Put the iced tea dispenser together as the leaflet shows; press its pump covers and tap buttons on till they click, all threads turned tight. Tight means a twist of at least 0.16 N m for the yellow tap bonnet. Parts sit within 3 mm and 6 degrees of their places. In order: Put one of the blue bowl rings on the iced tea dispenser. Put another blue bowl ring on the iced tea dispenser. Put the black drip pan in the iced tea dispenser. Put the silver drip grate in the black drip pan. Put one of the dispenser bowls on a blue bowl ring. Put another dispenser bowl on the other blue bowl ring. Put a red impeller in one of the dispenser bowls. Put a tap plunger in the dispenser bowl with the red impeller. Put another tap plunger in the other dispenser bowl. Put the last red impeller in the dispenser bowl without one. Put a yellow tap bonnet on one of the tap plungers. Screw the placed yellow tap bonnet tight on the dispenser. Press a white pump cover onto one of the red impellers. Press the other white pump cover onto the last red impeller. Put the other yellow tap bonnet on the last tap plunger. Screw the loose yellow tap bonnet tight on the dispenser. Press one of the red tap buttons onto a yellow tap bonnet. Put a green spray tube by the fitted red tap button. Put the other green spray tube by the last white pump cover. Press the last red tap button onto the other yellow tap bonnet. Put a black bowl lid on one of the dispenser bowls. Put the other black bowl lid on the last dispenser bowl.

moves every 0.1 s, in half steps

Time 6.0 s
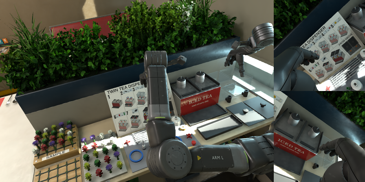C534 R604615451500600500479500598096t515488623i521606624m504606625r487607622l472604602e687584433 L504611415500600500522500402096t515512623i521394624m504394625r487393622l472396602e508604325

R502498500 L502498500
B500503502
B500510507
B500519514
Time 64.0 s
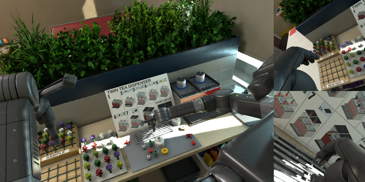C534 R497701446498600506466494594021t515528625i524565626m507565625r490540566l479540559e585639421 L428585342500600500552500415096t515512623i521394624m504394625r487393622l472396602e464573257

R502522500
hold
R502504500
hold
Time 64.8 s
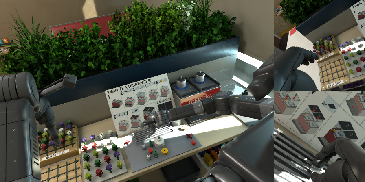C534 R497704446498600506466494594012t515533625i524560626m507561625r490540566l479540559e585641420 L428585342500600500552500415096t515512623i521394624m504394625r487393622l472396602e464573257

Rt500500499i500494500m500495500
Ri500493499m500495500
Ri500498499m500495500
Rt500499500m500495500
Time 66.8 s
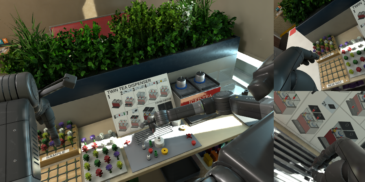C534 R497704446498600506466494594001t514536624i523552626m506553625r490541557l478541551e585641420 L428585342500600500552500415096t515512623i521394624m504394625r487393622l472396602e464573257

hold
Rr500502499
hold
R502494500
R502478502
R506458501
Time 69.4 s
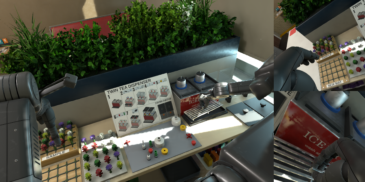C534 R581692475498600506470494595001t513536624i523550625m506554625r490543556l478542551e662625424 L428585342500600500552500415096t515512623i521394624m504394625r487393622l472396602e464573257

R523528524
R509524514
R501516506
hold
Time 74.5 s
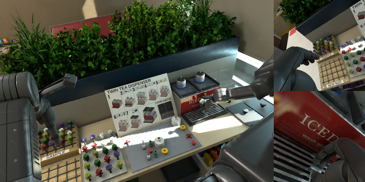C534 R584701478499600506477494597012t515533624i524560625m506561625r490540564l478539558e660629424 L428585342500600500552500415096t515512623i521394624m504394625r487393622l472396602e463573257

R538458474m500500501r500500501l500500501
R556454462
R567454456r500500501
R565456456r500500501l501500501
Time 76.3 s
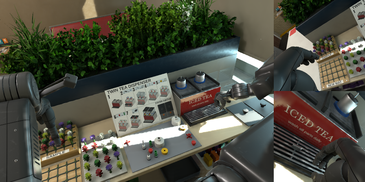C534 R601688467499600506477494597012t515533624i524560625m506561626r490540566l479539560e678618413 L428585342500600500552500415096t515512623i521394624m504394625r487393622l472396602e463573257

Rt500489502i500514503m500507501r500499505l500500501
Rt500474503i499528503m500521503r499501525l501498514
Rt500462500i499538499m499535502r496526550l499509538
Rt501465497i497532496m498537499r497558549l493541547
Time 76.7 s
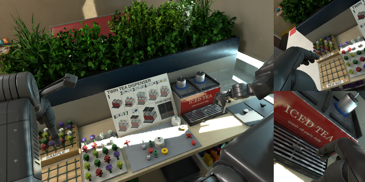C534 R601688467499600506477494597073t515503627i523594628m506588629r488550606l479540587e678618413 L428585342500600500552500415096t515512623i521394624m504394625r487393622l472396602e463573257

Rr498559529l492564528
Rm499513497r500543506l492554505
Rt500497499r501516498l498529493
Rr500508499l500510496
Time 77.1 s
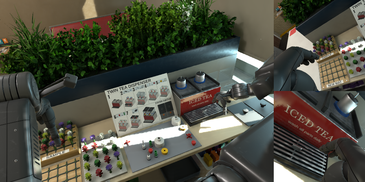C534 R601688467499600506477494597096t515488623i521604625m504606625r487603622l471602603e678618413 L428585342500600500552500415096t515512623i521394624m504394625r487393622l472396602e463573257

R502500500l501504498
R505500495r500503500 B503501500
R510500490 B506501500
R512500489 B509502500
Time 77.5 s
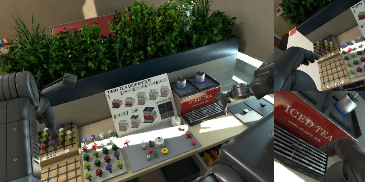C534 R601688466499600506477494597096t515488623i521604625m504607625r487607622l472604602e678618413 L427585343500600500552500415096t515512623i521394624m504394625r487393622l472396602e463573258

R514500487 B511502500
R517500484 B512503500
R520500480 B513503500
R522500477 B514503500
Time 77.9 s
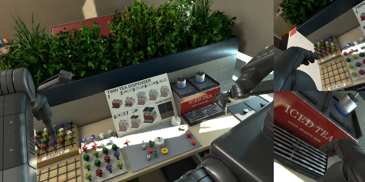C534 R601688467499600506477494597096t515488623i521604625m504607625r487607622l472604602e678616414 L423585347500600500552500415096t515512623i521394624m504394625r487393622l472396602e459573261

R520500478 B514503500
R519500482 B513503500
R519498484 B511502500
R515498485 B509502500
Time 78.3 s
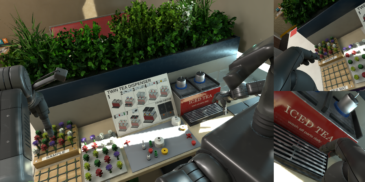C534 R601688467499600506477494597096t515488623i521604625m504607625r487607622l472604602e677614415 L419585352500600500552500415096t515512623i521394624m504394625r487393622l472396602e455573266

R512500489 B507502500
R507500493
R504498497
hold
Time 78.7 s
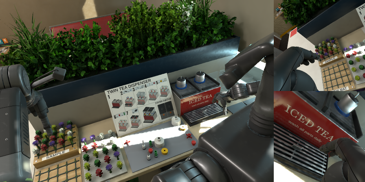C534 R601689467499600506477494597096t515488623i521604625m504607625r487607622l472604602e677613415 L418585352500600500552500415096t515512623i521394624m504394625r487393622l472396602e454573267

hold
hold
hold
hold
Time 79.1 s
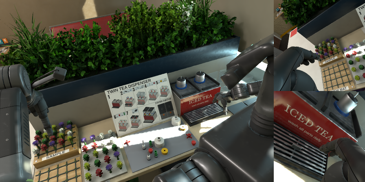C534 R601688467499600506477494597096t515488623i521604625m504607625r487607622l472604602e677613415 L418585352500600500552500415096t515512623i521394624m504394625r487393622l472396602e454573267

hold
hold
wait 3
R514490497t500506501i500498500m500498500r500498500l500499501
R530478496502498502500t500512501i500493501m500492500r500493500l501495503
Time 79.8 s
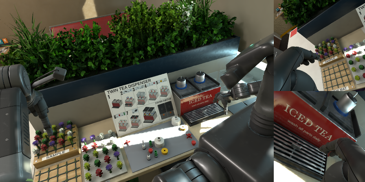C534 R603687466499600506477494597096t515491624i521601626m504606625r487606622l472603603e677612414 L418585352500600500552500415096t515512623i521394624m504394625r487393622l472396602e454573267

R549466508504494501500t500515501i500489500m500488500r500488500l501491504
R562462522504492501500t500513500m500488500r500489500l501492504
R572460543505492503500t499512500m500488500r500489500l500493503
R579460555507492503500t499513500i500494499m500488500r500489500l500493503
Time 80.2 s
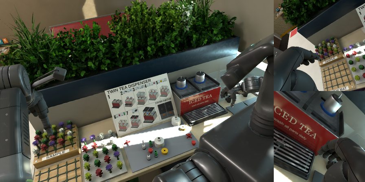C534 R615680472497600509472490595067t515508624i521592625m504590625r487591622l472594608e683604405 L418585352500600500552500415096t515512623i521394624m504394625r487393622l472396602e454573267

R579460566507490503500t500515500i500489500m500488500r500489500l500491502
R577464570507490503500t500512500i500487500m500488500r500488500l500488501
R576468574507490503500t500503500i500488500m500488500r500488500l500488500
R574472575507490503500t500501500i500490500m499495500r500490500l500489500
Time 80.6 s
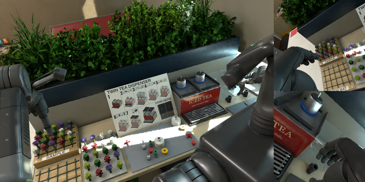C534 R631673485494599514466485593041t515520624i521577625m504575625r487576622l472579609e686599399 L418585352500600500552500415096t515512623i521394624m504394625r487393622l472396602e454573267

R573474577509490502500t500501500i500495500m499495500r500495500l500496500
R571476579509490502500i500496500m500497500r500497500l500496500
R572482581507490503500t500501500i500499500m500499500
R570486584507490503500t501506499i500495500m500498500
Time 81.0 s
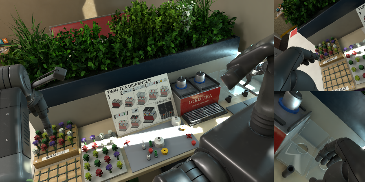C534 R645669501491598518460480590036t515521624i521572625m504572625r488572622l472574609e685600402 L418585352500600500552500415096t515512623i521394624m504394625r487393622l472396602e454573267

R568492582507490503500t500502500i500499500m500499500
R568496582509490502500t500507499i500496500m500497500
R560504576509492502500t500498500i500502500m501500500
R550510567508492500500m500501500
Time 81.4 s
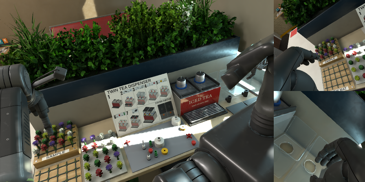C534 R658669517487597522455475586030t515525624i521570625m504571625r488572622l472574609e680608411 L419585352500600500552500415096t515512623i521394624m504394625r487393622l472396602e454573267

R537518550506494501500m500501500
R523522532504496501500
R511524516502498500500
R503524505
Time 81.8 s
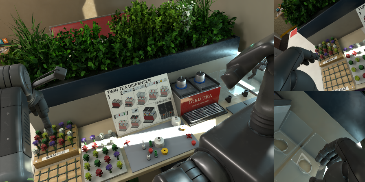C534 R663673523486596524453472584034t515522624i521571625m504571625r488572622l472574609e673615418 L419585353500600500552500415096t515512623i521394624m504394625r487393622l472396602e454573267

R500516500
hold
hold
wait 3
R496496501
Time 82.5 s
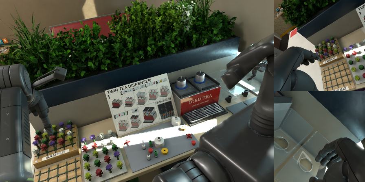C534 R663675523486596524453473584034t515522624i521571625m504571625r488572622l472574609e673616419 L419585352500600500552500415096t515512623i521394624m504394625r487393622l472396602e454573267

hold
hold
hold
R500514498
R500528498
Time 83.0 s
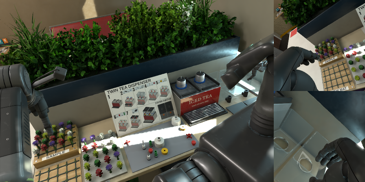C534 R663675523487596524453473584034t515522624i521571625m504571625r488572622l472574609e673616419 L418585352500600500552500415096t515512623i521394624m504394625r487393622l472396602e454573267

R500538500
R500540500
R498542500
R498542500
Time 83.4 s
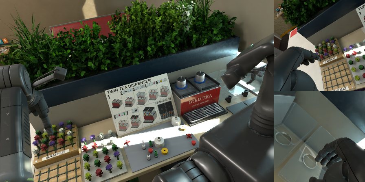C534 R663684523486596524453473584034t515522624i521571625m504571625r488572622l472574609e671620421 L419585352500600500552500415096t515512623i521394624m504394625r487393622l472396602e454573267

R498542500
R500540498e487534505
R500536498
R500530498
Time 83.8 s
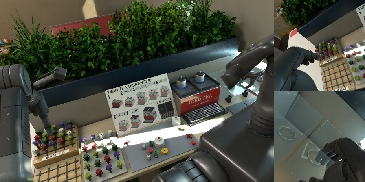C534 R663691522486596524453473584034t515522624i521571625m504571625r488572622l472574609e668626422 L418585352500600500552500415096t515512623i521394624m504394625r487393622l472396602e454573267

R498516500
R498506500
hold
Rt500502500i500497500m500497500r500497500l500497500
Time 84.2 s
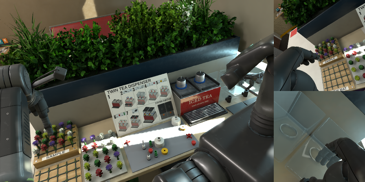C534 R663695522487596524453473584034t515522624i521571625m504571625r488572622l472573609e666628422 L418585352500600500552500415096t515512623i521394624m504394625r487393622l472396602e454573267

Rt500504500i500495500m500495500r500494500l500495500
Rm500495500l500495500
Rt500504500i500495500m500495500r500494500l500495500
Ri500495500m500495500r500494500l500495500
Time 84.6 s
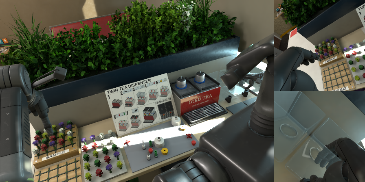C534 R663695522487596524453473584023t515527624i521565625m504565625r488565622l472567609e666628422 L418585352500600500552500415096t515512623i521394624m504394625r487393622l472396602e454573267

Rt500503500i500495500m500495500r500494500l500495500
Rt500503500i500495500m500495500r500494500l500495500
Rt500503500i500495500m500495500r500494500l500495500
Rt499504500i500495500m500495500r500494500l500495500
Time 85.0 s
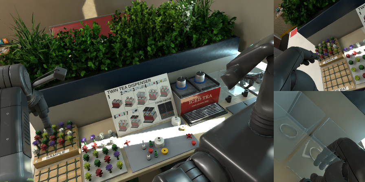C534 R663695522487596524453473584014t516530624i521559626m504559625r487557622l472561609e666628422 L418585352500600500552500415096t515512623i521394624m504394625r487393622l472396602e454573267

Rt499504500i500494500m500495500r500494500l500494500
Rt500504500i500494500m500495500r500495500l501494500
Rt500504501i500494500m500495500l501495500
Rt500504501i500500499m500495500
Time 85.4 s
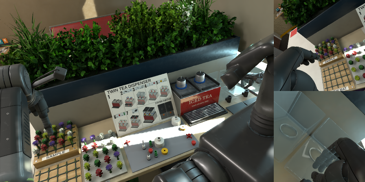C534 R663695523487596524453473584003t515534625i521553626m504553626r487551622l473554609e666628422 L418585353500600500552500415096t515512623i521394624m504394625r487393622l472396602e454573267

Rt500505500l500498500
Rt500505498i500496499m500499499r500497500l500496500
Rt501512495i500491498m500498498r500496500l500496500
Rt502519493i499486496m500495497
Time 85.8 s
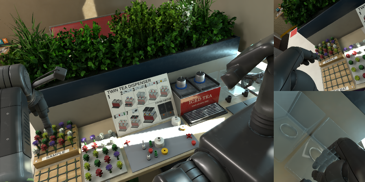C534 R663695522487596524453473584000t515537624i521553626m504551625r487549622l472551610e666628422 L419585352500600500552500415096t515512623i521394624m504394625r487393622l472396602e454573267

Rt502521492i499487495m500495497
hold
Rr501496498
Re499510496
Ri499487495
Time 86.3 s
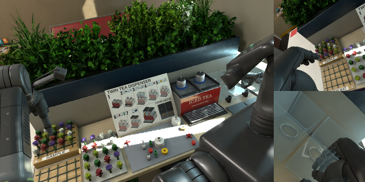C534 R663695522487596523453473584000t515538624i521551626m504550624r487548622l473550609e666628422 L418585353500600500552500415096t515512623i521394624m504394625r487393622l472396602e454573267

hold
hold
R498478500
R498456500
